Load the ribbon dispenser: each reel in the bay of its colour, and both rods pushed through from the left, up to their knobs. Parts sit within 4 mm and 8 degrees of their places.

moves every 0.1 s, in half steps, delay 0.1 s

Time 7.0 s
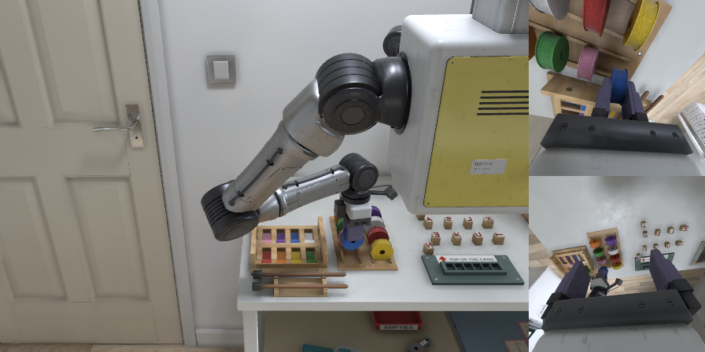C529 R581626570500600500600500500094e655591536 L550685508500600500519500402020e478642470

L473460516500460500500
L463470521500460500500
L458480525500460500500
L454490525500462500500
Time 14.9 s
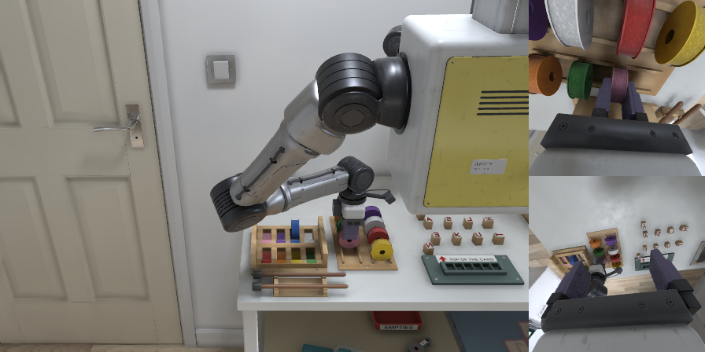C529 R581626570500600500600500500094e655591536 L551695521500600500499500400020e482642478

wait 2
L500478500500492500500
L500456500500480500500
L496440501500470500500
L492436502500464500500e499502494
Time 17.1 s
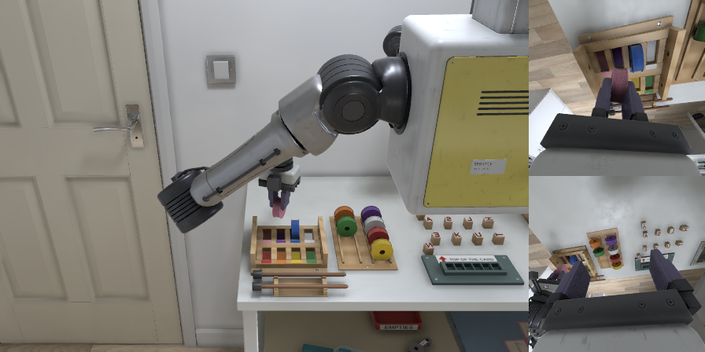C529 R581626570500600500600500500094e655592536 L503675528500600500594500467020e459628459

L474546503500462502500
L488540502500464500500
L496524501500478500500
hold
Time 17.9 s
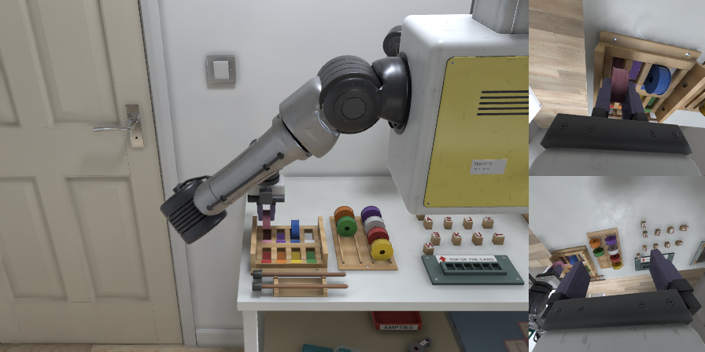C529 R581626570500600500600500500094e655591536 L496685529500600500600500499020e461631455

L502540500
L502532500500500500510
L500518500502500500508
hold
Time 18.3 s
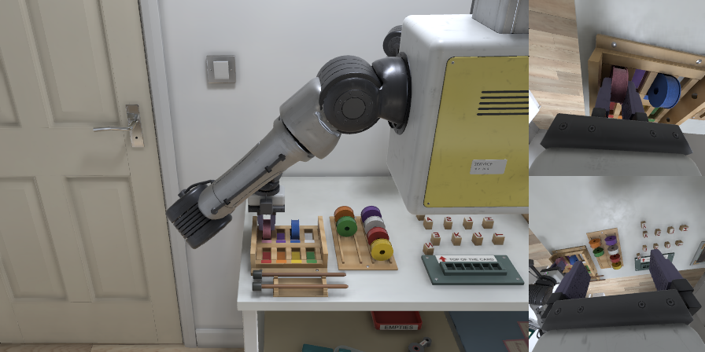C529 R581626570500600500600500500094e655591536 L496692529500600500600500499020e464634455

hold
hold
hold
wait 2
L500478500500508500500
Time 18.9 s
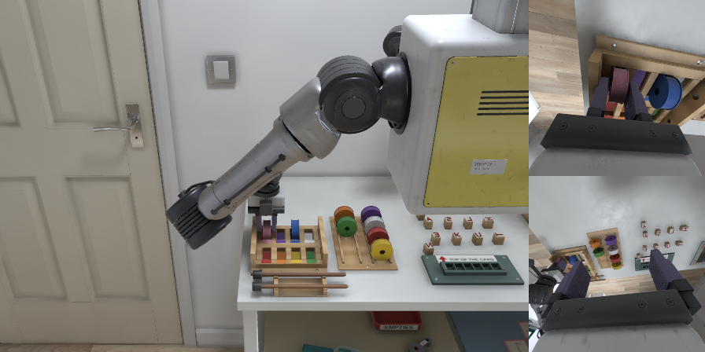C529 R581626570500600500600500500094e655591536 L496693529500600501600500499028e464634454

L502458500500518500510
L504448501500528500500
L517450503498534500500
L536464505498538500500
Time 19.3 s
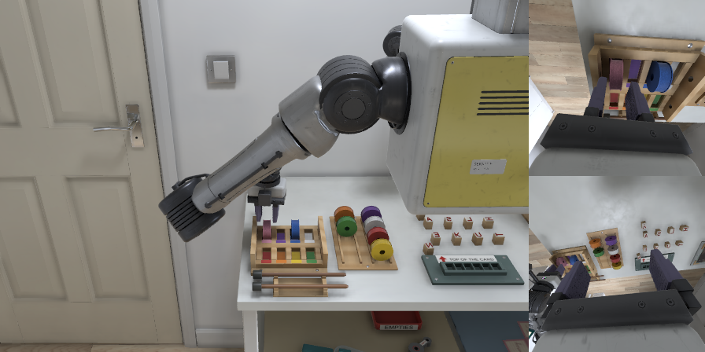C529 R581626570500600500600500500094e655591536 L497684529500600501599500483037e461630455

L552480506500540500500
L558492505500540500500
L558498505500540500500
L558500507500540500500
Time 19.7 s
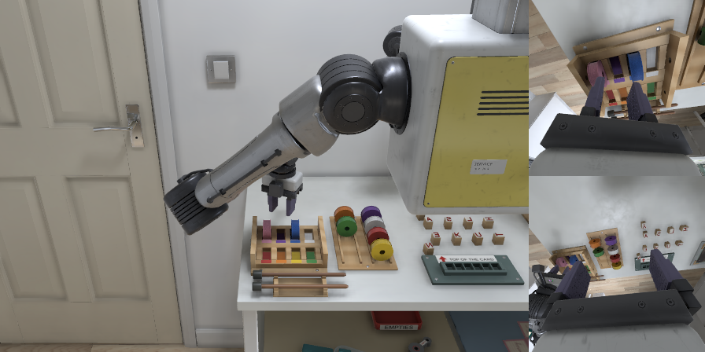C529 R581626570500600500600500500094e655591536 L508680530500600500589500455038e462631461

L560500506500538500500
L560500506500538498500
L560500506500540498500
L558500507500540500500
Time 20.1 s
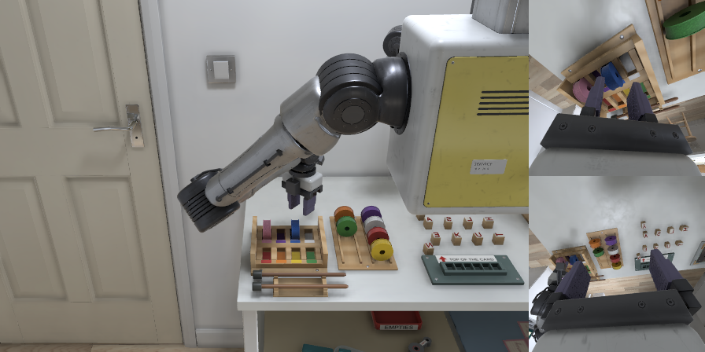C529 R581626570500600500600500500094e655591536 L521680531500600500572500431038e467634468

L558500507500538500500
L560500504500538500500
L558500505500540500500
L558500507500540500500
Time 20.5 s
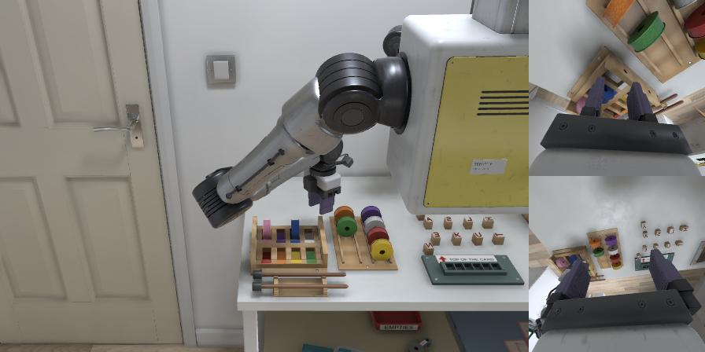C529 R581626570500600500600500500094e655591536 L532680532500600500552500414038e474637475

L558502507500538500500
L558510507500538500500
L554516506500538500500
L539522502500540498500
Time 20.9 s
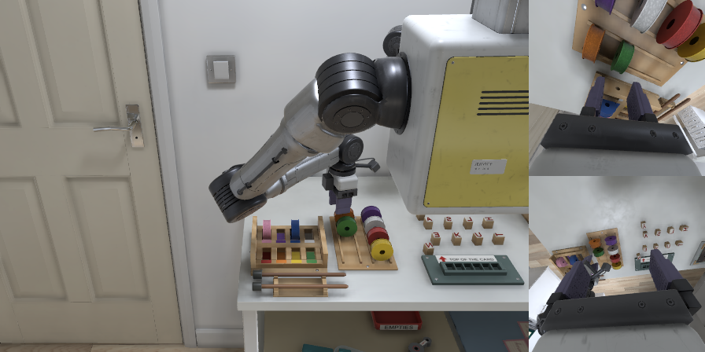C529 R581626570500600500600500500094e655591536 L545681534500600500524500403038e481639483

L521526502500536500500
L508518500500522500500
hold
hold
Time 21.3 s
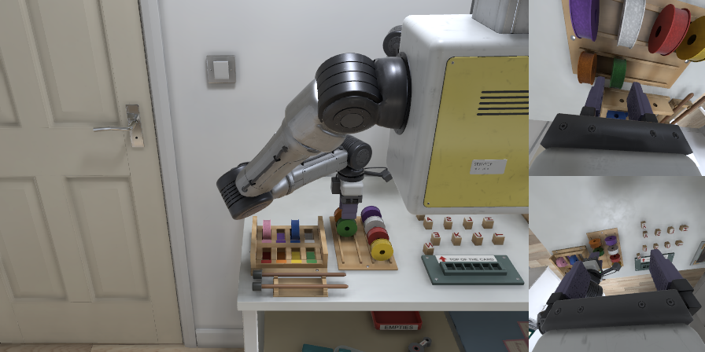C529 R581626570500600500600500500094e655591536 L551686534500600500500500400038e485639486

hold
hold
L498522500
L498542500500502500494
L500542498
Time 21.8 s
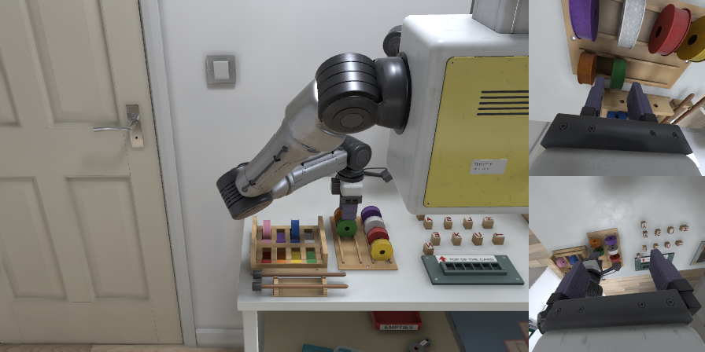C529 R581626570500600500600500500094e655591536 L551687534500600500499500400038e485640486

L502530500
L500516500
L500506500
hold
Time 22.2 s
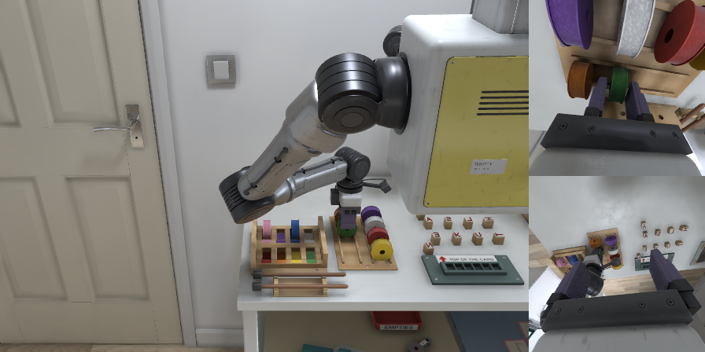C529 R581626570500600500600500500094e655591536 L551694534500600500498500400032e486641485

L500500500500500500483
hold
hold
L500500500500500500492
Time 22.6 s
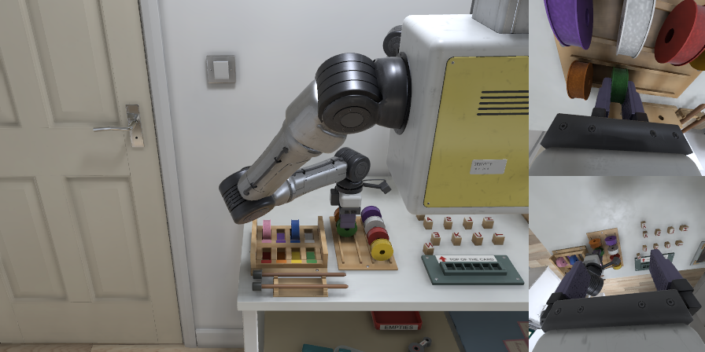C529 R581626570500600500600500500094e655591536 L551695534500600500498500400020e486641485

hold
hold
L500478500500490500500
L500456500500480500500
L500448500500470500500
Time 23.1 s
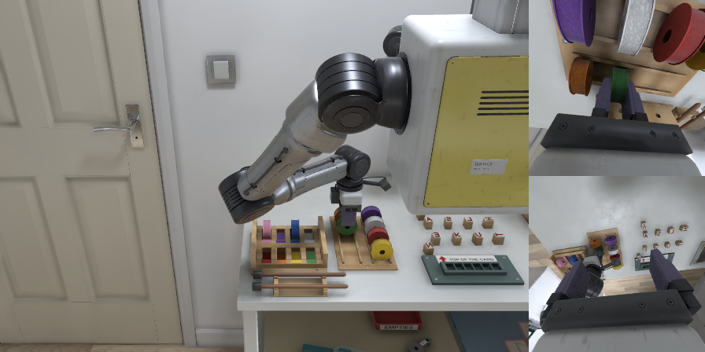C529 R581626570500600500600500500094e655592536 L551691534500600500503500400020e486641485

L498450498500464500500
L495452493500462500500
L489454488500462500500
L482460481500460500500e491506477
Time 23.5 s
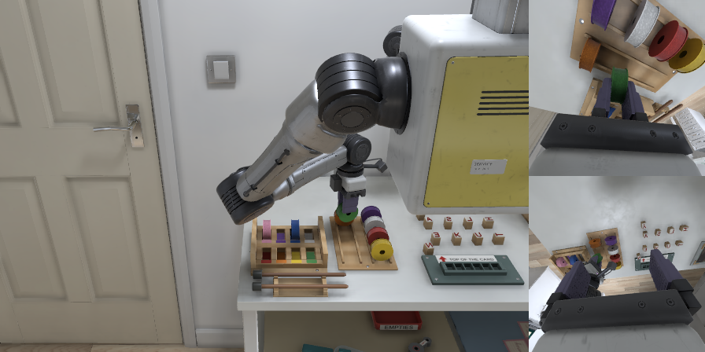C529 R581626570500600500600500500094e655591536 L550680533500600500530500404020e485641484

L475468476500460500500e486506470
L469478469500460500500e480504463
L465486466500462500500
L464496464498462500500
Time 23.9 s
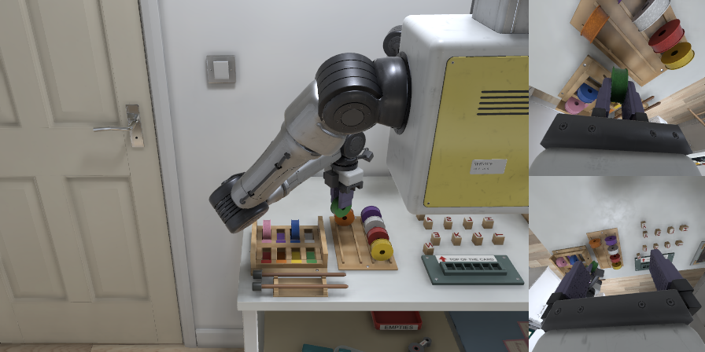C529 R581626570500600500600500500094e655591536 L544674527500600501557500418020e482642478

L464500462498460500500
L464500464500460500500
L464500464500462500500
L464500464500462500500
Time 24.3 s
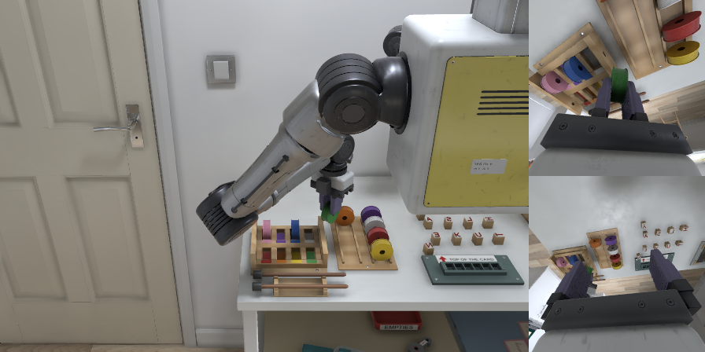C529 R581626570500600500600500500094e655591536 L536674519500600500579500438020e476642467

L464502464500462500500
L464508464500462500500
L467516468500460500500
L474526472500460500500
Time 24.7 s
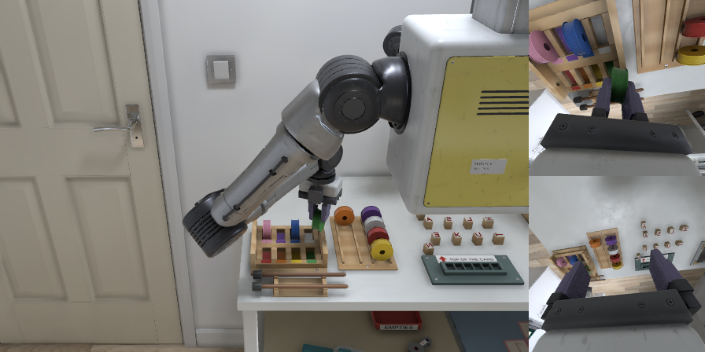C529 R581626570500600500600500500094e655591536 L529674512501600500592500460020e471640456

L479536478500460502500
L487540486500462502500
L493538493500464500500
L498522498500478500500
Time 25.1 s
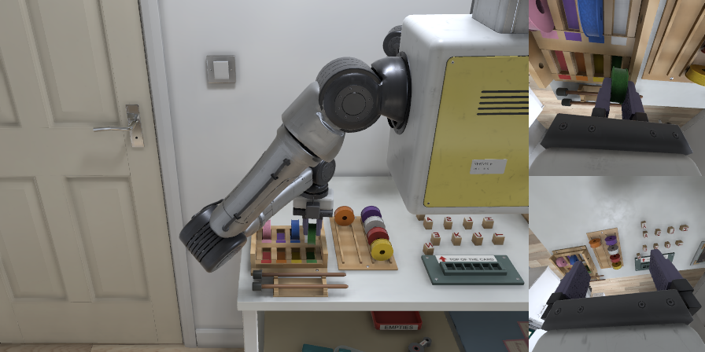C529 R581626570500600500600500500094e655591536 L524683508500600500600500492020e471641446

L500508500
L500500502500500500500
hold
L500502500
L500520498
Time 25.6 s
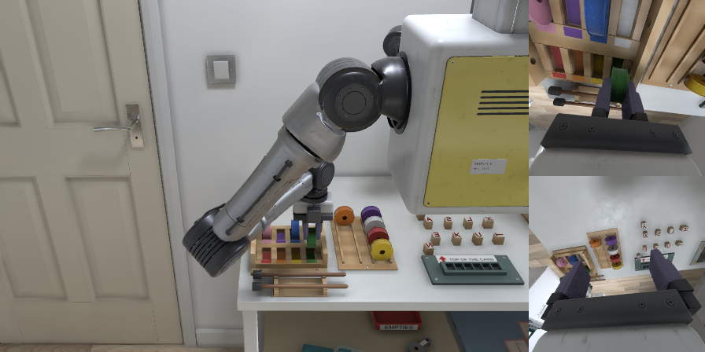C529 R581626570500600500600500500094e655591536 L524685507500600500600500499020e473643444

L500538498
L500540498
L500530500500500500510
L500516500500500500508
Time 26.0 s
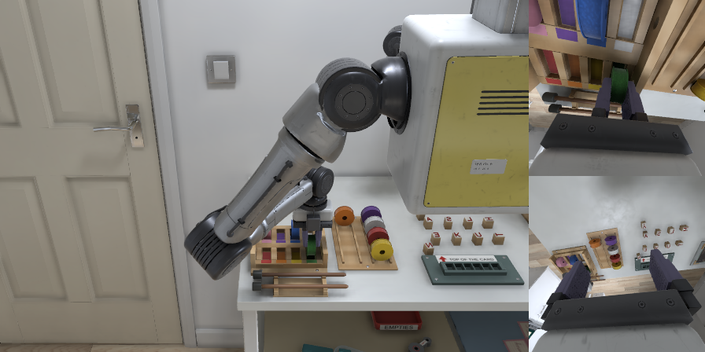C529 R581626570500600500600500500094e655591536 L524691507500600500600500499020e474643443

L500506500
hold
hold
hold
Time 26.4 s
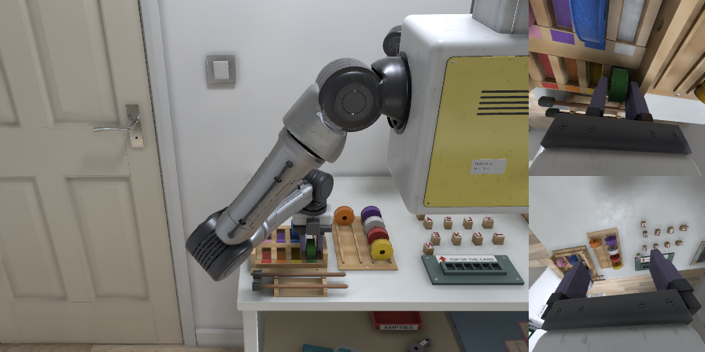C529 R581626570500600500600500500094e655591536 L524693507500600500600500499028e474644443

hold
hold
L500478500500508500500
L502458500500518500510
L503450505500528500500
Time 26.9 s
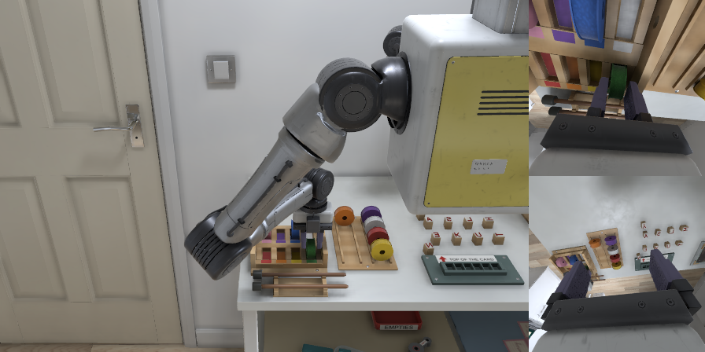C529 R581626570500600500600500500094e655591536 L524690507500600500600500495028e474643443

L506452511500536500500
L515464524500540500500
L523478536500540500500
L529490543500538500500
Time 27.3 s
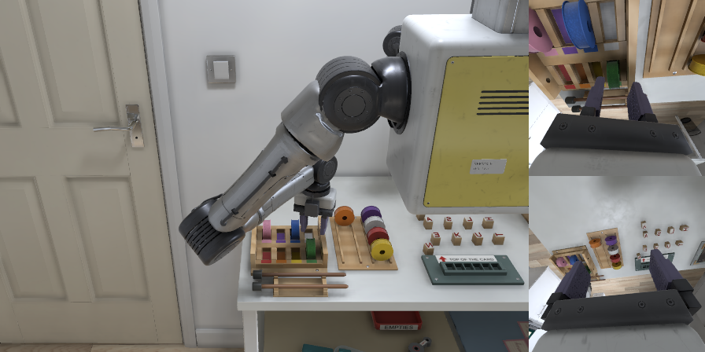C529 R581626570500600500600500500094e655591536 L527681511500600500595500468038e470640450

L529498543500538500500
L529500543500540500500
L529500543500540500500
L529500543500538500500
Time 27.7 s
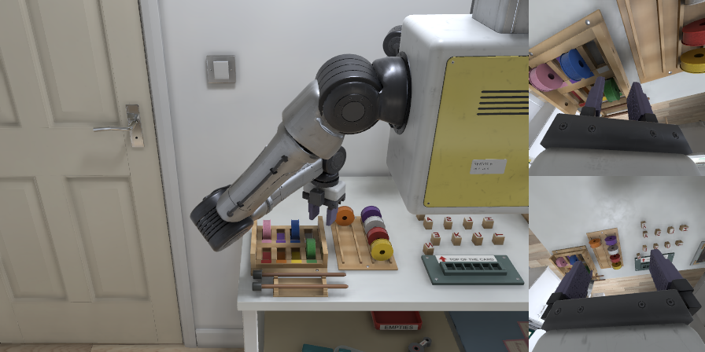C529 R581626570500600500600500500094e655591536 L533680520500600500581500442038e474642462

L529500543500538498500
L529500543500540498500
L529500543500540500500
L529500543500538500500
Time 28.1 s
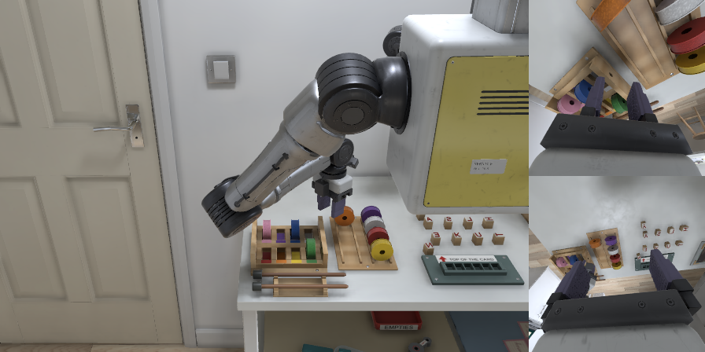C529 R581626570500600500600500500094e655591536 L539680530500600500561500420038e478641473

L529500543500538500500
L529500543500540500500
L529502543500540500500
L527508542500538500500
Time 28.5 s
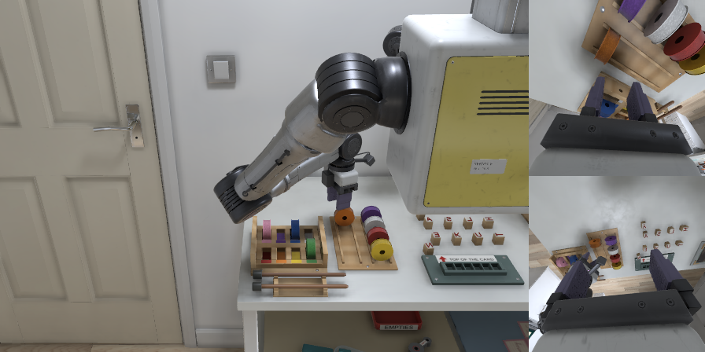C529 R581626570500600500600500500094e655591536 L546681539500600500534500406038e484640484

L526514538502538500500
L520522529502538500500
L512526518500536500500
L504516507500522500500
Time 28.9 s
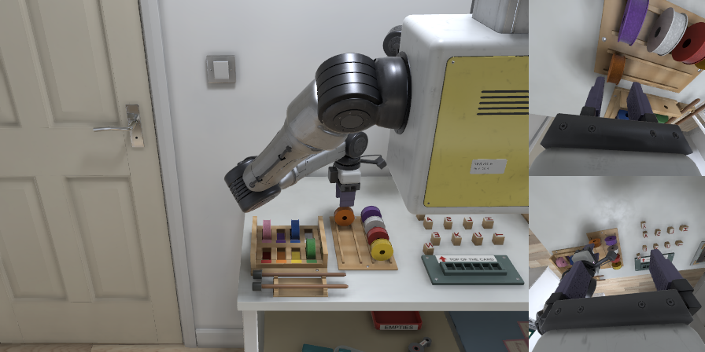C529 R581626570500600500600500500094e655591536 L551684546500600500506500400038e489638492

L500506502
hold
L500500500500500500500
hold
L500502500
L500520500
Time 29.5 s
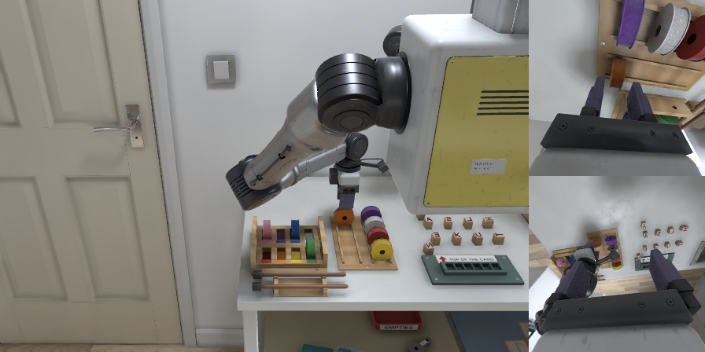C529 R581626570500600500600500500094e655591536 L551686547500600500499500400038e489638493

L500540500500502500494
L500542500
L500532500
L500518500
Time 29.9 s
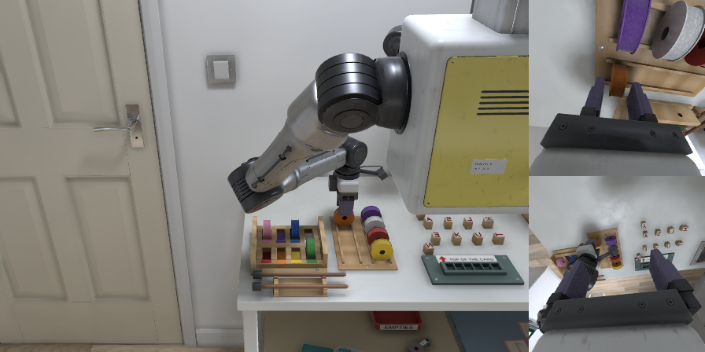C529 R581626570500600500600500500094e655591536 L551692547500600500498500400036e491639492

hold
hold
L500498500500500500483
hold
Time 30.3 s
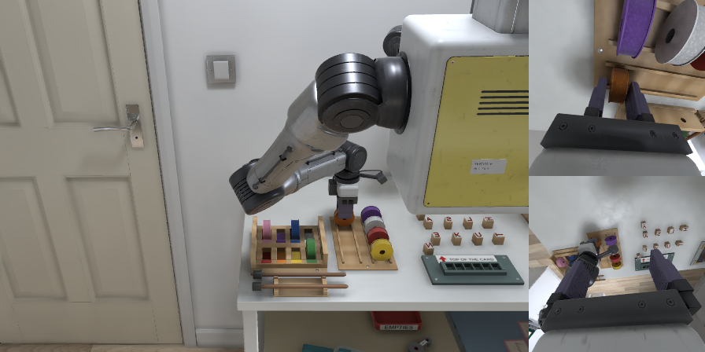C529 R581626570500600500600500500094e655591536 L551695547500600500498500400032e491640492

L500500500
L500500500500500500492
hold
hold
L500478500500490500500
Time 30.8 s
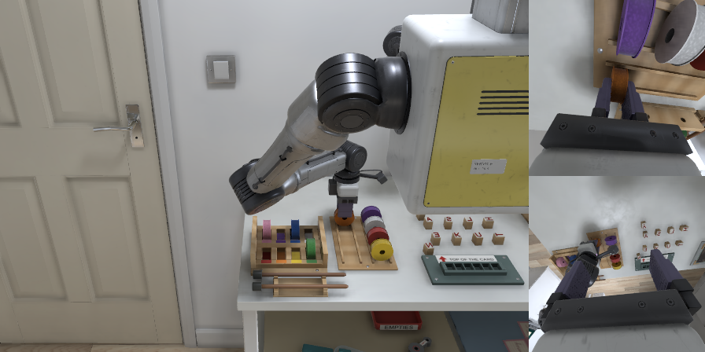C529 R581626570500600500600500500094e655591536 L551695547500600500498500400020e491640492

L500456500500480500500
L498440498500472500500
L493432493500464500500
L482434483500460500500
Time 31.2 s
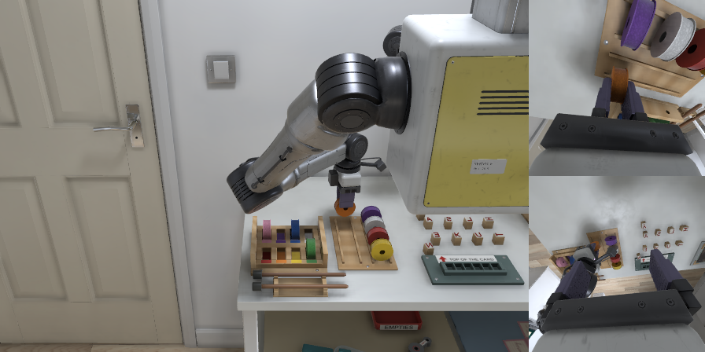C529 R581626570500600500600500500094e655591536 L551685547500600500515500401020e490639492

L468446474500460500500
L456464462500460500500
L448482455498462500500
L446494452498462500500
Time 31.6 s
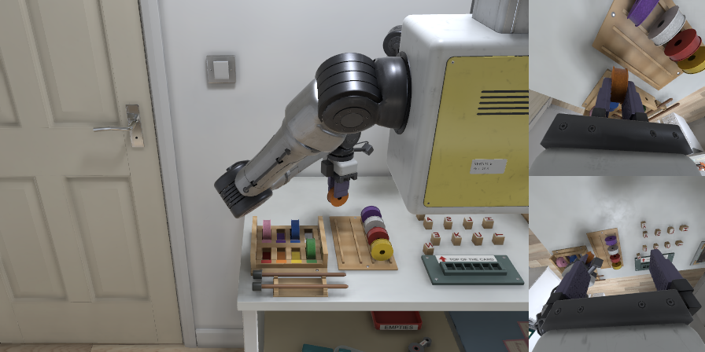C529 R581626570500600500600500500094e655591536 L543674540500600501544500410020e484638487

L444498452500460500500
L444500452500460500500e461498434
L444502452500462500500
L445502450500462500500
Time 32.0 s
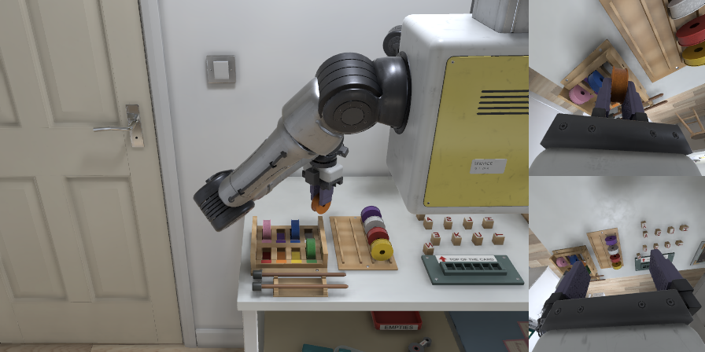C529 R581626570500600500600500500094e655591536 L531674530500600500568500427020e474638474

L443500450500460500500
L444500452498460500500
L444502452498462500500
L444504452500462500500
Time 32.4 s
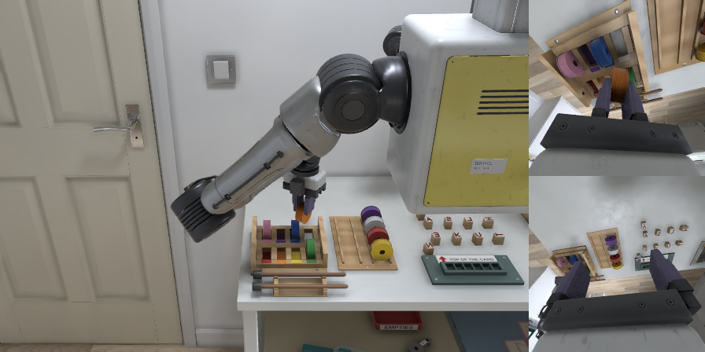C529 R581626570500600500600500500094e655591535 L518674519500600500587500450020e465634460

L446508454500462500500
L453524458500460500500
L463542467500460500500
L477548478500460500500
